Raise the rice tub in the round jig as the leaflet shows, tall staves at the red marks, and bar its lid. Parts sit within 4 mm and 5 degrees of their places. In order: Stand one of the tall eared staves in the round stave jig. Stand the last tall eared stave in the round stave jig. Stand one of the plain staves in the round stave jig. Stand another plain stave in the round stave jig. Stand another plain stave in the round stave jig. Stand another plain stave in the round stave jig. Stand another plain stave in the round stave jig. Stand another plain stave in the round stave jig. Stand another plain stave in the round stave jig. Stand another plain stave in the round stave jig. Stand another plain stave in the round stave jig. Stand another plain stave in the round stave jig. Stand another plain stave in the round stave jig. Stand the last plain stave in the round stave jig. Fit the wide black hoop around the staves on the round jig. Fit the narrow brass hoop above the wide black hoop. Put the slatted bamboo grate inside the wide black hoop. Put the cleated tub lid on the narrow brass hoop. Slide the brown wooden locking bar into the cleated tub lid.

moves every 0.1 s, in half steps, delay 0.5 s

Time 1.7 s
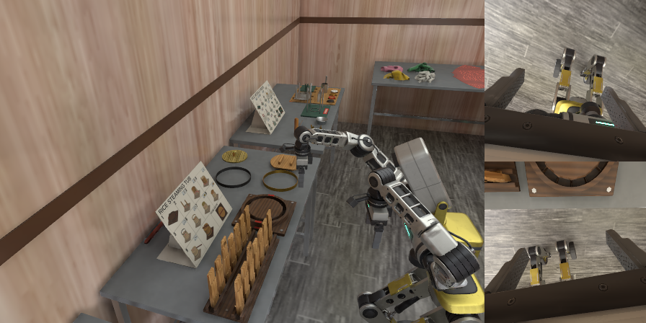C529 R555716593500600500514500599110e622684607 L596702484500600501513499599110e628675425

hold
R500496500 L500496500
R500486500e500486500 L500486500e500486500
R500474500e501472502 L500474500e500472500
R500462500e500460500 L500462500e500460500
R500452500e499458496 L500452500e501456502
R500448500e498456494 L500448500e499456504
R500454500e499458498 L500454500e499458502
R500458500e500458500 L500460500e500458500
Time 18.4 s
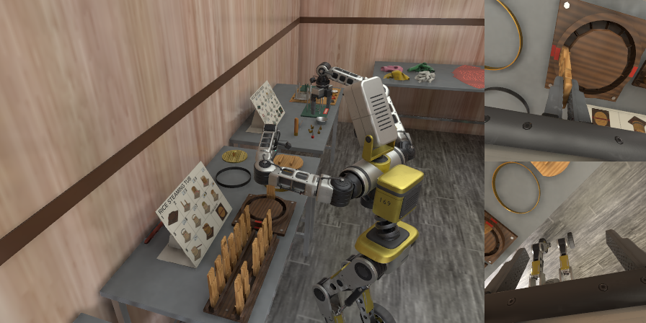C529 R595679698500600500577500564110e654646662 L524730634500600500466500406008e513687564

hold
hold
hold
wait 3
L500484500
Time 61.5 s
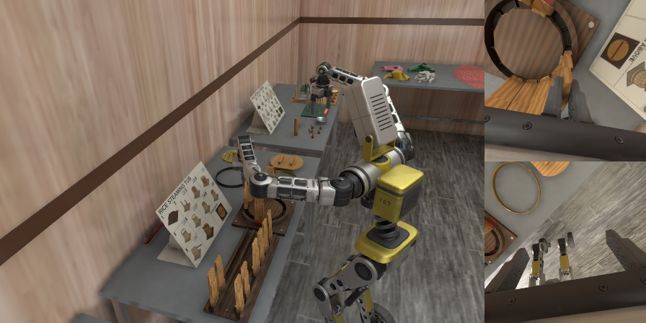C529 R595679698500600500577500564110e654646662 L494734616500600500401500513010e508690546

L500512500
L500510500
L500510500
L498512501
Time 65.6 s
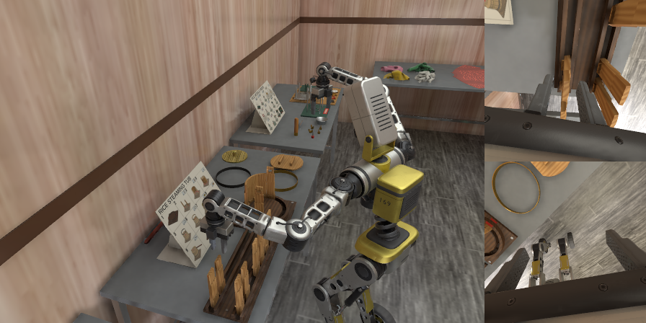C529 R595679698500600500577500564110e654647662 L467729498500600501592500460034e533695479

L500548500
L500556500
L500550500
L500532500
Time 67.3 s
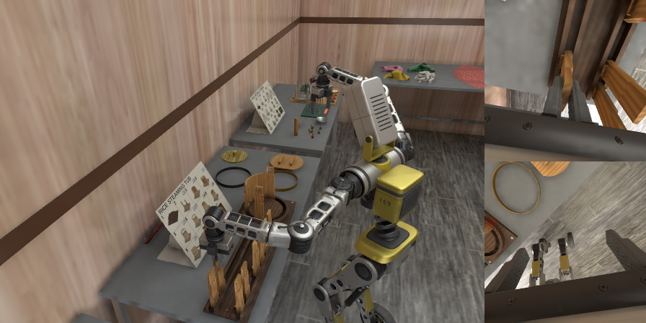C529 R595679698500600500577500564110e654646662 L466741495500600500594500466010e535696477

L533500624499590498500
L533500626499592498500
L533500626500590500500
L535500625502590499500
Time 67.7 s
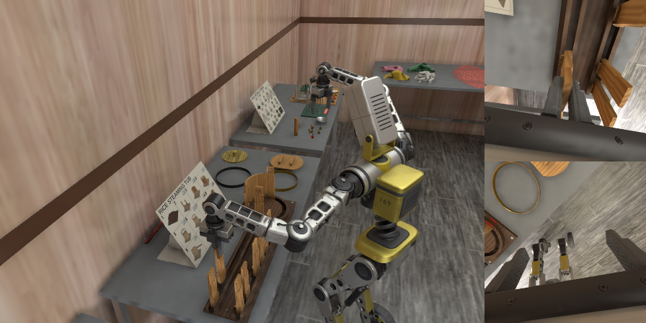C529 R595679698500600500577500564110e654646662 L468730503500600501588501452010e533695479

L533500626502592499500
L533502626500592500500
L533500626500590500500
L533500626499590498500e456488581
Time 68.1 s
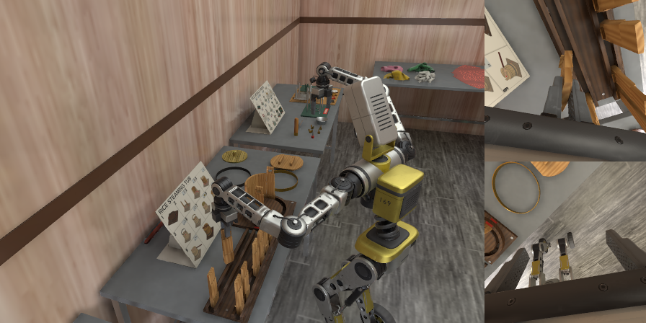C529 R595679698500600500577500564110e654646662 L475730529500600499540499408010e527694485

L533500626501592498500e460486586
L533500626502590499500e465486591
L531500618500584500500e472486593
L528500608500576500500e479490589
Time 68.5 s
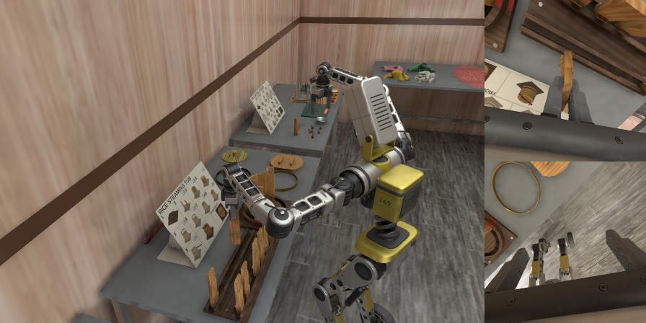C529 R595679698500600500577500564110e654646662 L482730556500600499473499404010e517692498

L520502588502548499500
L513506569502520501500
L507508554
L503508547500502500500
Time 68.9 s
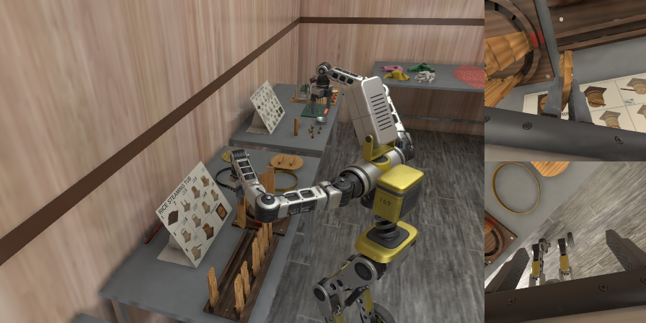C529 R595679698500600500577500564110e654647662 L490730583500600499419500441010e509689518

L502504529
L501502510
hold
hold
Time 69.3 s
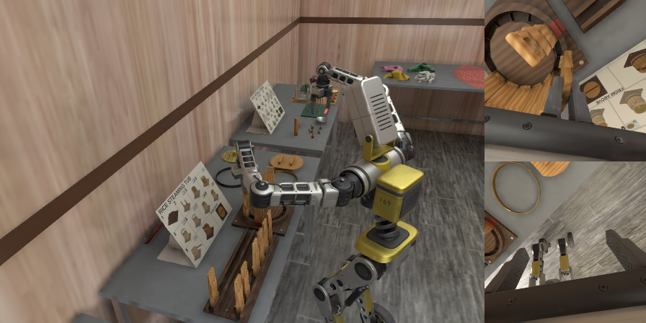C529 R595679698500600500577500564110e654646662 L494731601500600500405500468010e507688532

hold
hold
L500502500
L502506501
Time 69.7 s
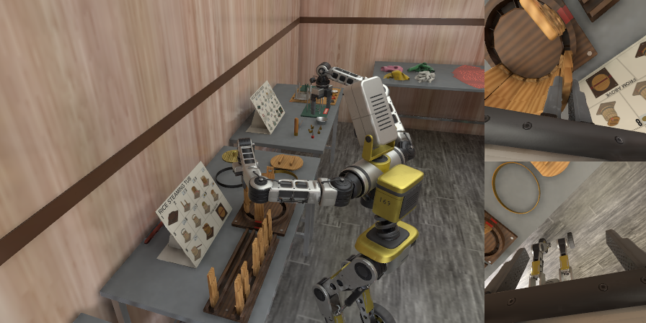C529 R595679698500600500577500564110e654646662 L494732606500600500405500469010e507688536

L503508503
L503510503
L502512501
L502512499
L500512500502500499500
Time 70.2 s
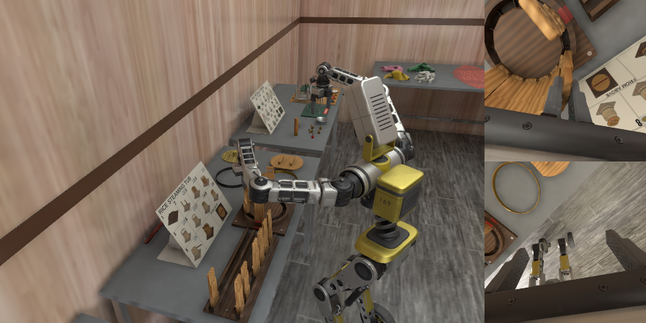C529 R595679698500600500577500564110e654646662 L494732606500600500405500468010e507689536

L500512500
L500510500
L500510500
L500512500
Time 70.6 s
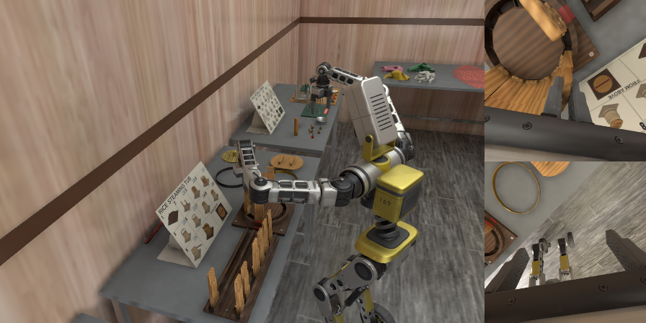C529 R595679698500600500577500564110e654646662 L495735606500600500405500468010e507690536

L498512501
L498512501
L500512500
L500508500
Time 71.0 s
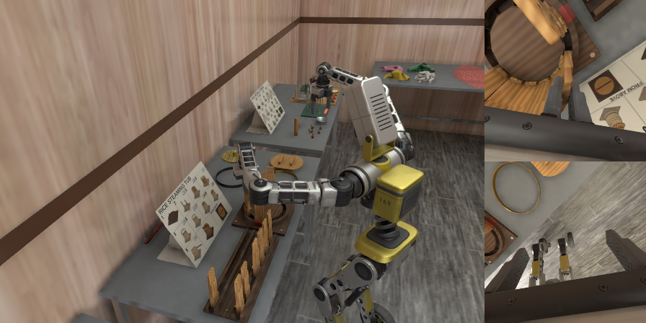C529 R595679698500600500577500564110e654646662 L495737606500600500405500469010e507690535

hold
hold
hold
L501502502500500500524
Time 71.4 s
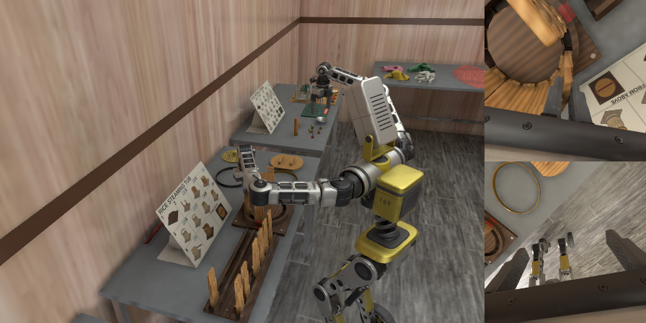C529 R595679698500600500577500564110e654646662 L494740606500600500405500469010e507692535

hold
hold
hold
L499484498
L500458500
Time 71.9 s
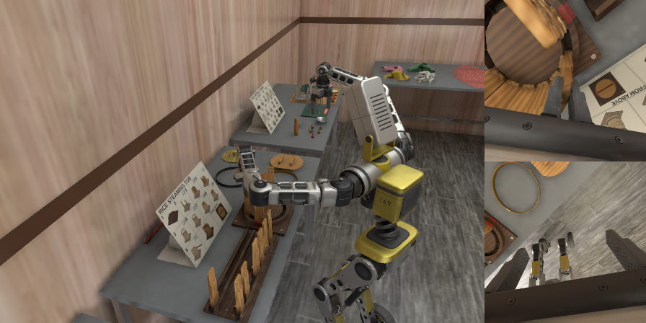C529 R595679698500600500577500564110e654646662 L494740606500600500405500468015e507692536

L500440500
L500436500
L496450485500504500500
L489474460500508500500
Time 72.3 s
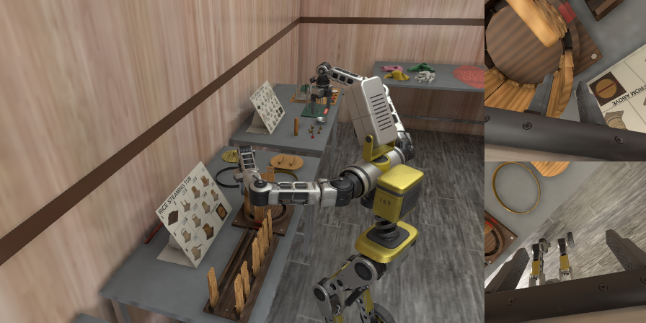C529 R595679698500600500577500564110e654646662 L494740606500600500405500468034e507691536

L480492429500510500500
L475498403500514500500
L471502388500518500500
L469504382500518500500
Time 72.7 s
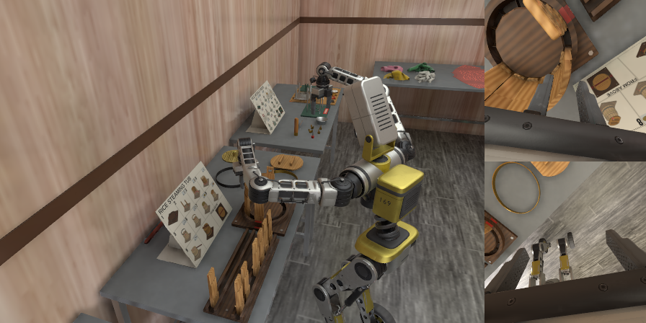C529 R595679698500600500577500564110e654646662 L494728606500600500405500469034e507687536

L468504380498518501500
L469504382498518501500
L469504382499518498500
L467504383499518498500
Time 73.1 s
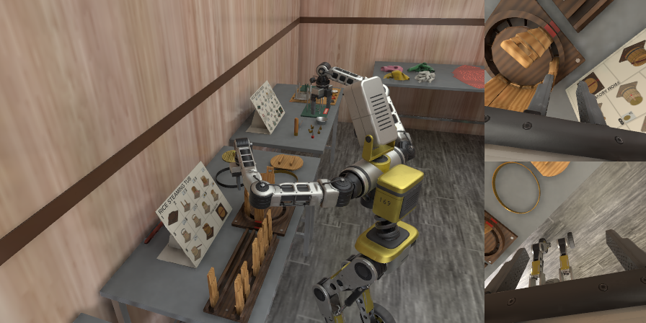C529 R595679698500600500577500564110e654646662 L490726589500600501403500478034e509689519

L467504381498518501500
L468504380498518501500
L469502382500518500500
L469502382500518500500e536510457
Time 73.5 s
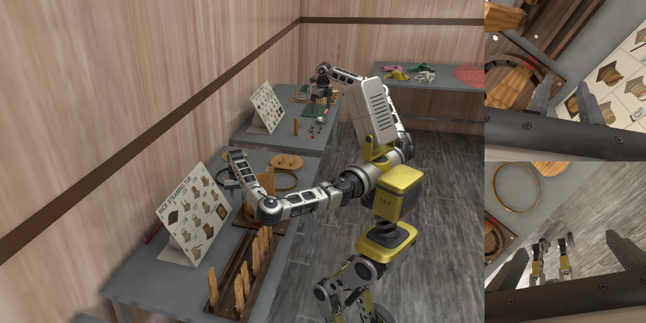C529 R595679698500600500577500564110e654646662 L483727564500600500400500491034e516691500

L469504382498518501500e530512465
L469504382498518501500e528510473
L467502383500518500500e520504484
L467502381500518500500e514502490
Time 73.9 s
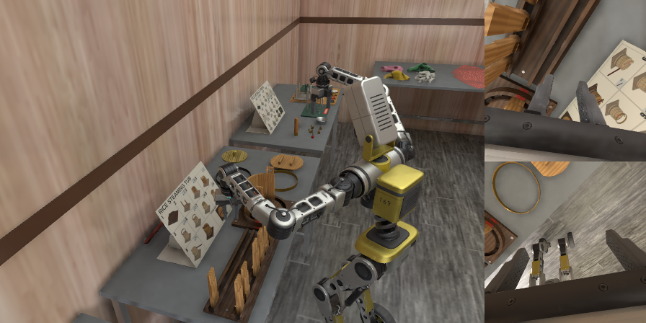C529 R595679698500600500577500564110e654646662 L476728538500600500400500504034e525693487

L470504384498518501500e507502496
L470504386498518501500
L475502403498516501500
L480502429498512501500
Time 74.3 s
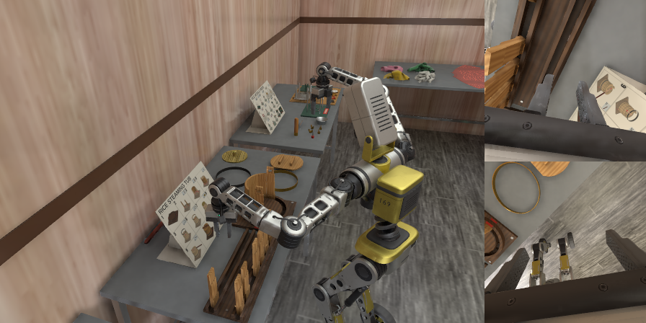C529 R595679698500600500577500563110e653647662 L469729513500600500402500518034e531695481

L486500458
L493500483
hold
hold
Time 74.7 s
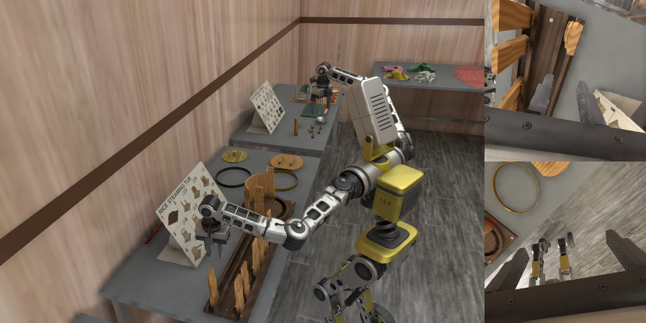C529 R595679698500600500577500564110e654646662 L463729488500600501405500530034e531695481

L498524501
L500548500
L502556499
L500550500
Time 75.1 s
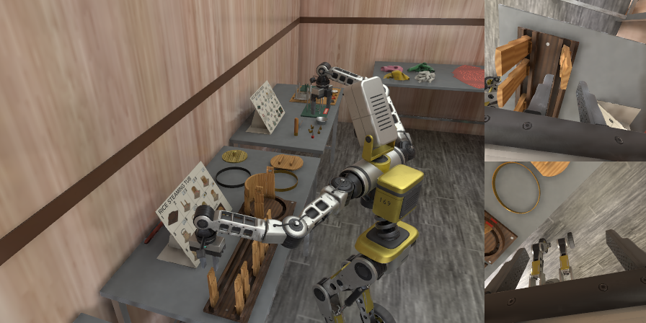C529 R595679698500600500577500564110e654646662 L461729480500600500406500534034e530694482

L500532500
L500514500501500502466
L500504500
L500502500500500500500
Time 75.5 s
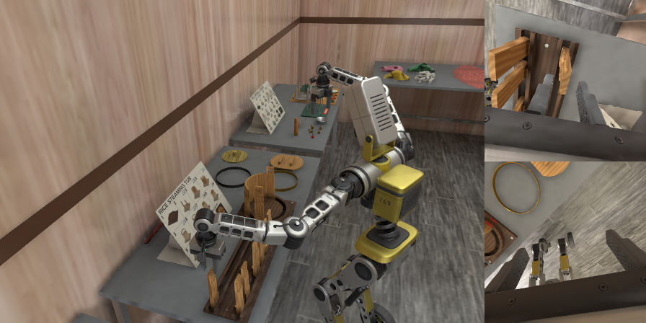C529 R595679698500600500577500564110e654646662 L461736480500600500406500534034e532695480

hold
hold
hold
L500494500
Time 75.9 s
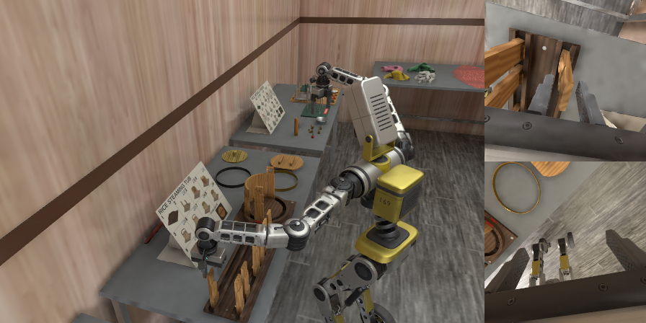C529 R595679698500600500577500564110e654646662 L461742480499600500406499534010e533695479

L500466500
L502438506500502500500
L507440525500508500500
L514462548500520500500e502504499
Re498504501 L522484579500538500500e507510494
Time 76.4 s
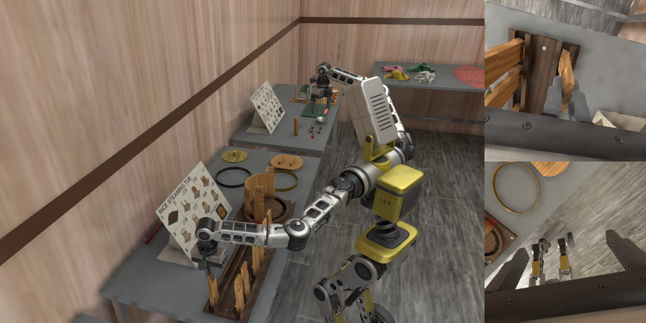C529 R595679698500600500577500564110e654646662 L461742480500600500406500534010e532695479

L532496605500556500500
L536500621499566498500
L536502623499568498500
L535502625501568498500
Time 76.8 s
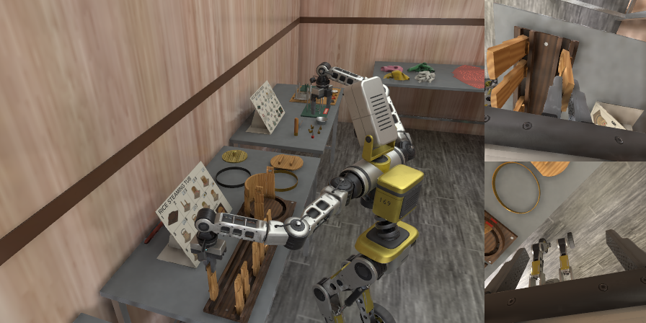C529 R595679698500600500577500563110e654647662 L461731484499600500407499538010e532694480

L535500625501568498500
L537500625501568498500
L537500625502568499500
L535500623502568499500
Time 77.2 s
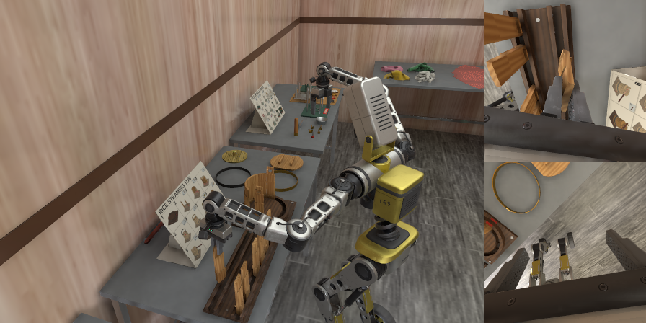C529 R595679698500600500577500564110e654647662 L468730506499600499430500572010e532695480

L535502623499568498500
L535502623499568498500e454490567
L535500625500568500500e458486572
L536498623502568499500e460484580
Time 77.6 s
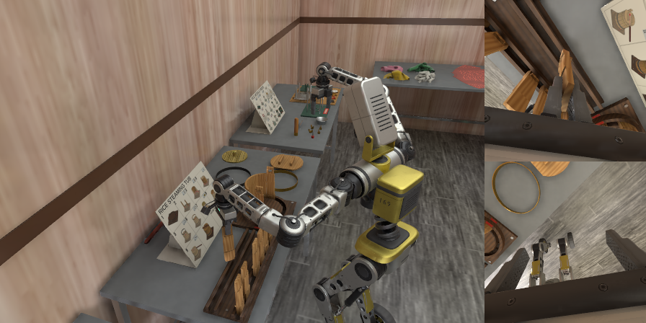C529 R595679698500600500577500564110e653647662 L476730532500600499474500596010e526694486

L536500621502566499500
L531500610500560500500
L529500596500550500500
L529502575502530499500
